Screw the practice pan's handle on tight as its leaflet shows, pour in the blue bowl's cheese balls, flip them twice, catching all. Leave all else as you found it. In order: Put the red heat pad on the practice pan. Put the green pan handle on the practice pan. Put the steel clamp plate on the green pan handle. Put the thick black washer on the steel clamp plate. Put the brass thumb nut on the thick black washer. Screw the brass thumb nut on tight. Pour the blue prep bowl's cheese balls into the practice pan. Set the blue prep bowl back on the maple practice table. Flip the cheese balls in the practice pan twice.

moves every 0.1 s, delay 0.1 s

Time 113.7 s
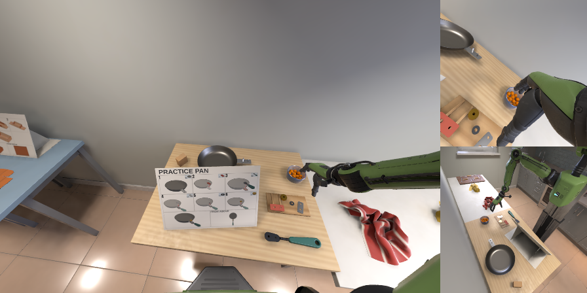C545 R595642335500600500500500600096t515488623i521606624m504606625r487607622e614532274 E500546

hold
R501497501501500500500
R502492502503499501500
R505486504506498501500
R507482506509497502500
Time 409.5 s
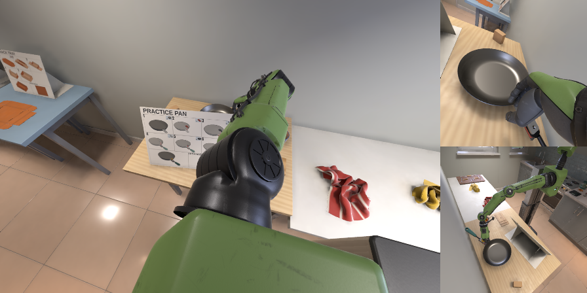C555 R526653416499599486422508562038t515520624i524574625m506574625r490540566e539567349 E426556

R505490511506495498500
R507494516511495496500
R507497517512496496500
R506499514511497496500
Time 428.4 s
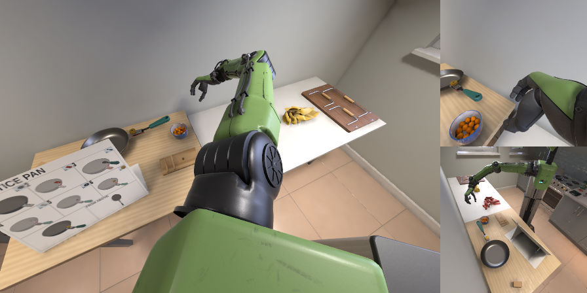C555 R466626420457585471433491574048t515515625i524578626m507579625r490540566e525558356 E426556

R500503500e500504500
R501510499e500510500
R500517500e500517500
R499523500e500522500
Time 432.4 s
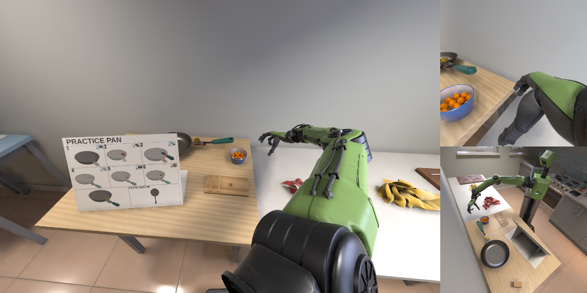C539 R562632409448586496477491597096t513477618i522618615m505612618r487570612e582564324 E454540

Rt502492492m499511493
Rt502497496r500515492
R499500500t501501500i500498501m500499501r500503499
R497500503500502501500t500509508i500494505m500490509r500498503
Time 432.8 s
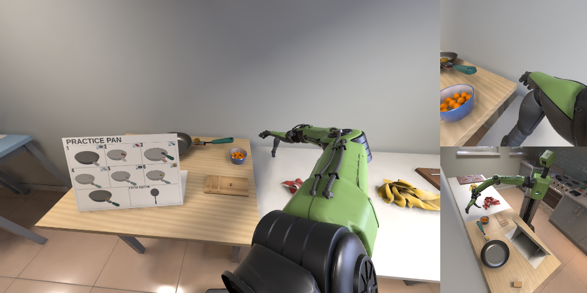C539 R562632409448586496477491597096t515464607i521629608m504630609r488628606e582564324 E454540

R494500508500506501500t500510509r500496504
R491500512500510502500t500505505i500496504m500495504r500496504
R487499516500513504500i500495504m500497502r500495504
R482499521500519505500t500499499i500495504
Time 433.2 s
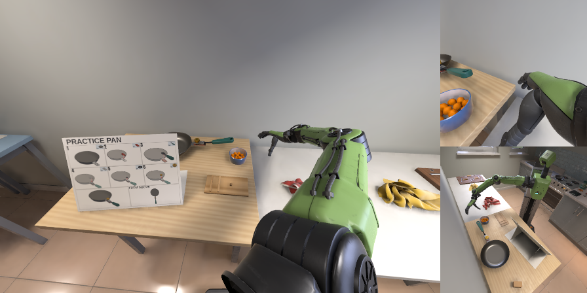C539 R558632414445584503490491599096t515472614i521623613m504621616r488623612e582563324 E454540

R477498524501524507500t500501500
R479496521501522507500t500502501
R484496514502517506500t500501500i500497501m500499500
R488497510502514504500t500499499i501500500m500500499
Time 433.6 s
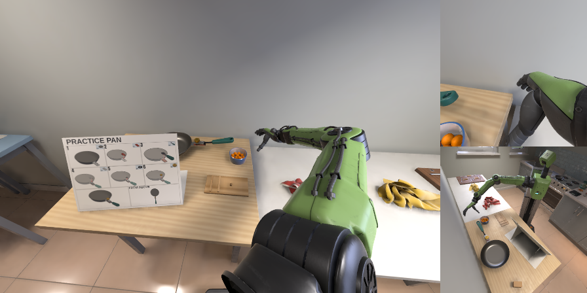C539 R550630422441578520521490597096t515474615i521618616m504619617r488620614e581562325 E454540

R489498507503513503500t500501501i500501500m500500499
R489496505502512503500t500501501i500501499m500501500
R490496503501511504500
R490496503502511504500
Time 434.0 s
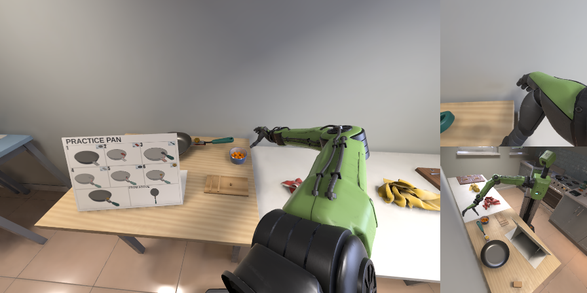C539 R546629425442575531536489593096t515474615i521619616m504620617r488620614e580561325 E454540

R490497502504512503500
R490497499505513502500
R489497496505513502500
R490496494504511502500
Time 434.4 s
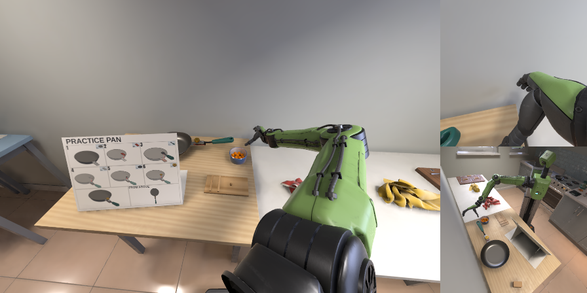C539 R542628426446571545552486584096t515475616i521618616m504620617r488620614e581562325 E454540

R492495495503509502500
R491494491503511502500
R488494482504515503500
R486494472506516502500
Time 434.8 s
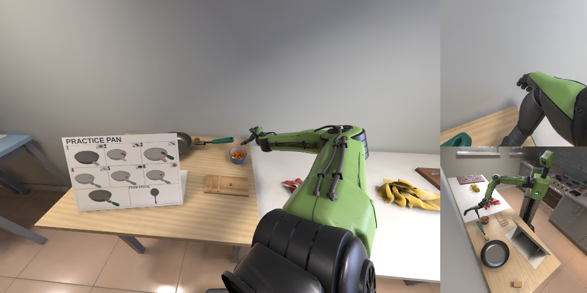C539 R538625422454566560568484571096t515475616i521618616m504620617r488620614e580560326 E454540

R487493465506516501500
R488493459504516501500
R488492454503515501500
R488494451501513502500
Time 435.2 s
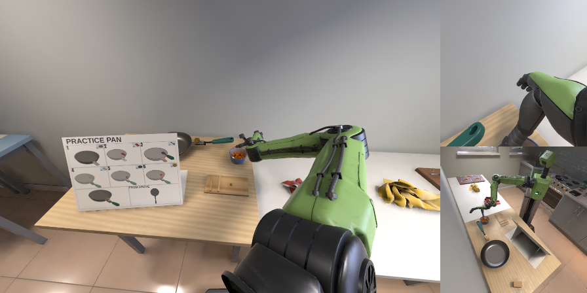C539 R533622406468561573583481552096t515475616i521618616m504620617r488620614e582567323 E454540

R489495452500510503500
R491502462498507505500
R492508475497504507500
R494511490496502506500
